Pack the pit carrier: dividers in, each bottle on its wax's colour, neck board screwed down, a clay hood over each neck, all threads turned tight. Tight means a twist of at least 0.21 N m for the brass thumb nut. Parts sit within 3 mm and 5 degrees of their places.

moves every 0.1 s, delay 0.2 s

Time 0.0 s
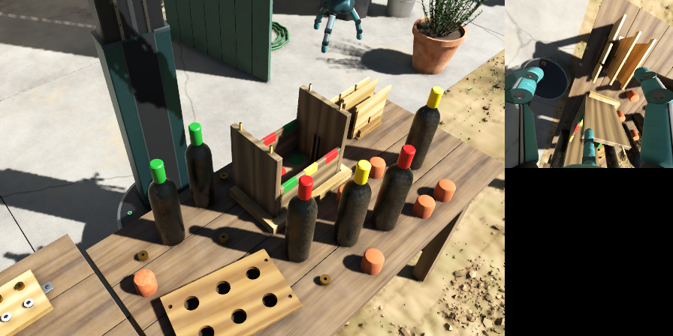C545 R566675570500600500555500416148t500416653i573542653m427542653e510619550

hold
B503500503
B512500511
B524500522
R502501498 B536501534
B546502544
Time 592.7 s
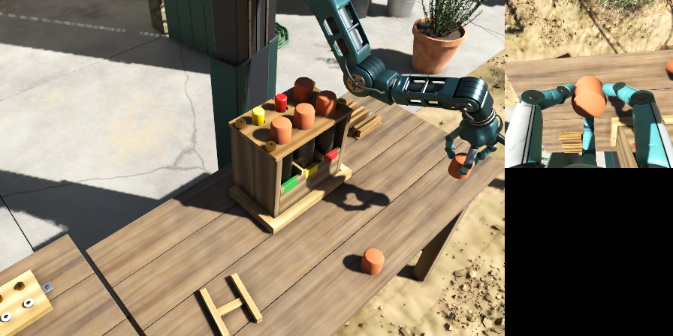C545 R641701455501600501400501491049t500468652i528516652m471517652e576662494

R480454474500508501500
R479453475500508501500
R478453477500509501500
R477454479500510500500
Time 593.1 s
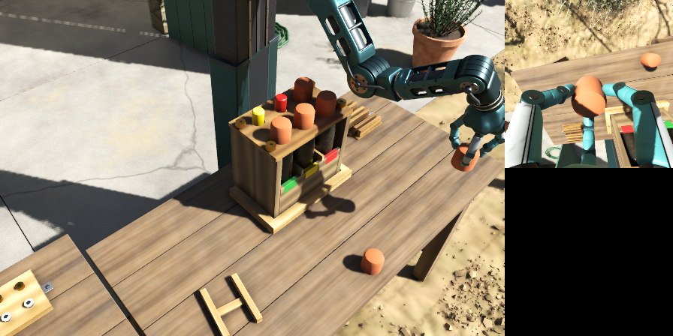C545 R633681444500600501400500502049t500468652i528516652m471517652e576656485

R477455481500510500500
R478458483500510501500
R483468488500508501500
R489479493500505500500
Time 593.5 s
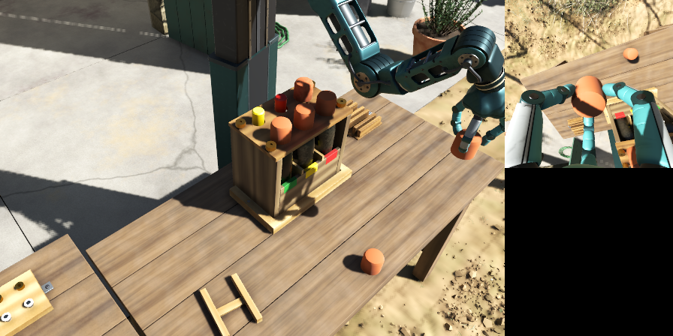C545 R623662436500600501401500517049t500468652i528516652m471517652e576649476

R495490497
hold
hold
hold
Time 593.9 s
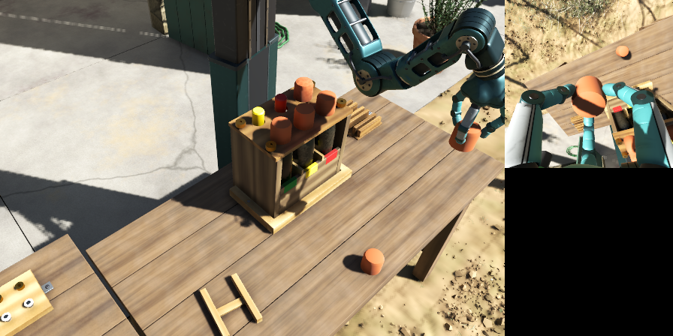C545 R620656434500600501402500521049t500468652i528516652m471517652e576646474

B498500500
Ri485493495m515493495 B492500500
B482500500
Ri485493495m515493495 B473500500
Ri485493495m515493495 B464500500
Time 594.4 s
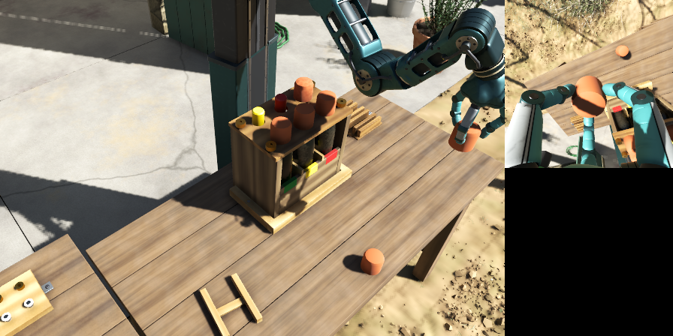C545 R619657434500600501402500521049t500468652i528516652m471517652e573646476

Ri485493495m515493495 B456500500
Ri485493495m515493495 B448500500
Ri485493495m515493495 B442500500
Ri485493495m515493495 B437500500
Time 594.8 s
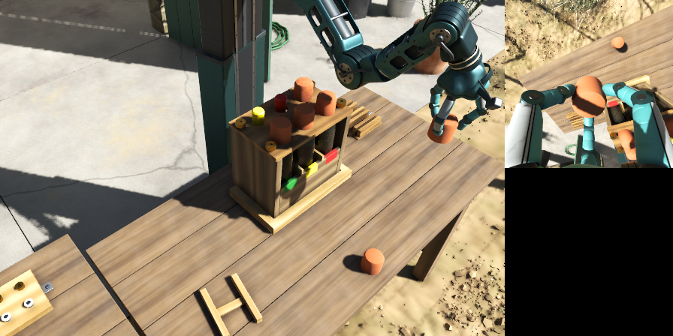C545 R606657444500600501402500521049t500468652i528516652m471517652e559646486

R498498501i485493495m515493495 B433500500
Ri485493495m515493495 B430500500
Ri485493495m515493495 B429500500
Ri485493495m515493495 B429500499
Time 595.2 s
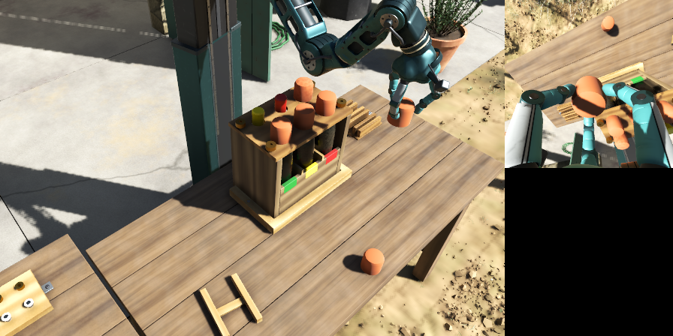C545 R583657460500600501402500521049t500468652i528516652m471517652e536646502

Ri485493495m515493495 B430500499
Ri485493495m515493495 B432500500
Ri485493495m515493495 B436500500
Ri485493495m515493495 B440500500
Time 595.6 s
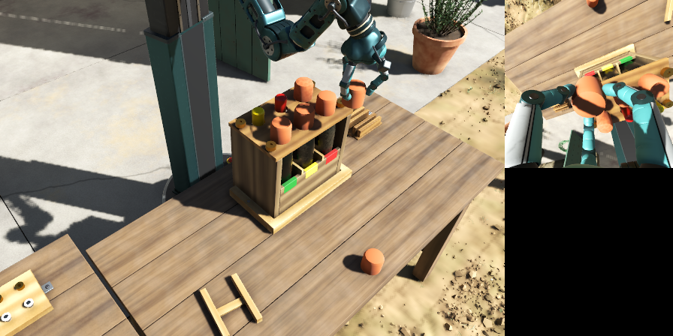C545 R558656477500600501402500521049t500468652i528516652m471517652e511646519

Ri485493495m515493495 B446500500
Ri485493495m515493495 B453500500
Ri485493495m515493495 B462500500
Ri485493495m515493495 B470500500
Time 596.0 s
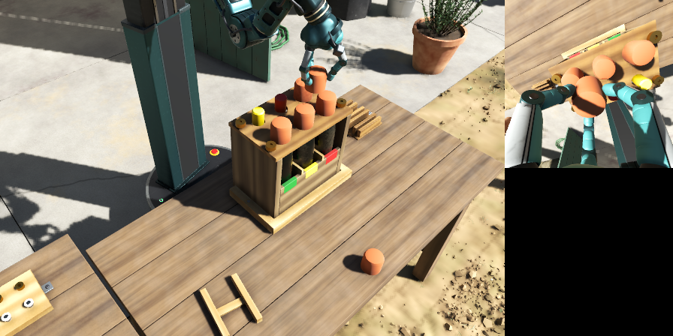C545 R538656492500600501402500521049t500468652i528516652m471517652e492646533

Ri485493495m515493495 B479500500
Ri485493495m515493495 B488500500
Ri485493495m515493495
Ri485493495m515493495
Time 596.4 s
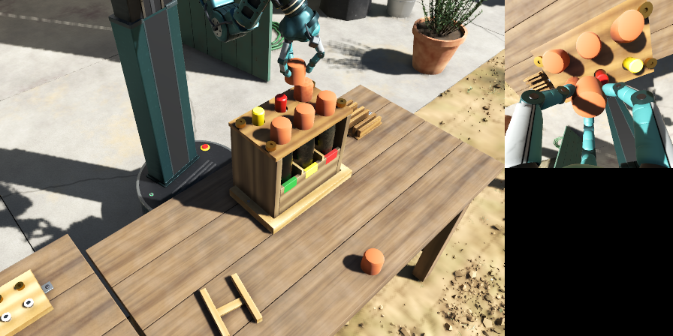C545 R528656498500600501402500521049t500468652i528516652m471517652e484646538

Ri485493495m515493495
Ri485493495m515493495
Ri485493495m515493495
Ri485493495m515494495
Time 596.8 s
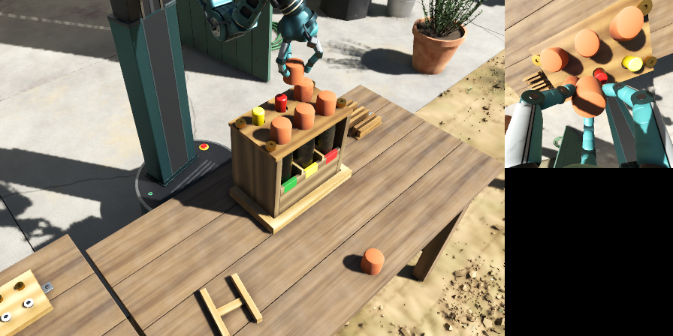C545 R529657498500600501402500521049t500468652i528516652m471517652e484646538

Ri485494495m515494495
Ri485494495m515494495
Ri485494495m515494495
Ri484494495m515494495
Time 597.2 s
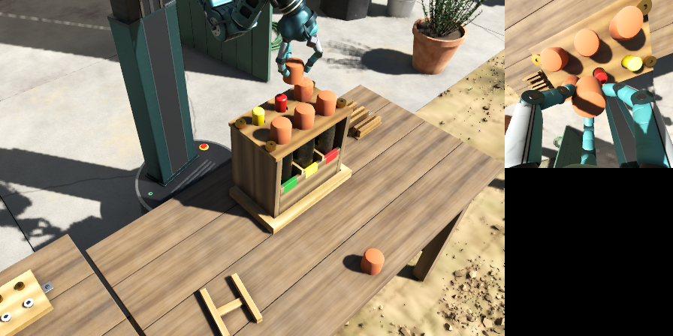C545 R528656498500600501402500521049t500468652i528516652m471517652e484646538

R499500500i484494495m515494495
R494503499500503500500i484494495m515494495
R489508497499506500500i484494495m515494495
R486510495499507500500i484494495m515494495
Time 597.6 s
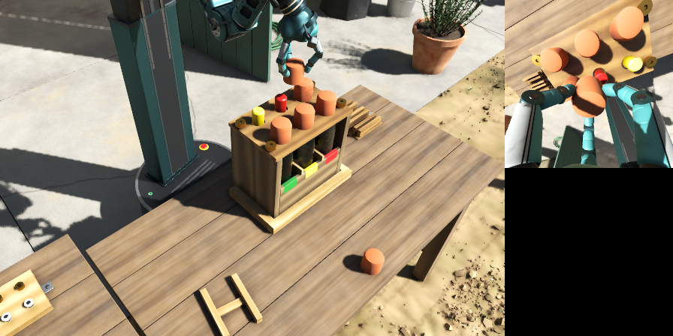C545 R528657498500600501402500521049t500468652i528516652m471517652e484647538

R485510495500507500500i484494495m515494495
R488512496500505500500i484494495m515494495
R493515498i484494495m516494495
R497510499500501500500i484494495m516494495
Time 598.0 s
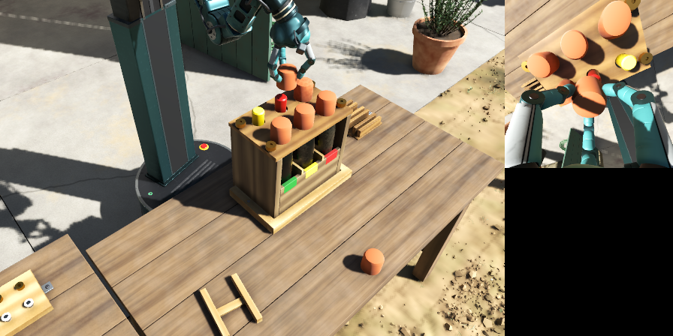C545 R523661496500600501405500531049t500468652i528516652m471517652e480651540

Ri484494495m516494495
Ri484494495m516494495
R500500501i484494495m516494495
Ri484494495m516494495
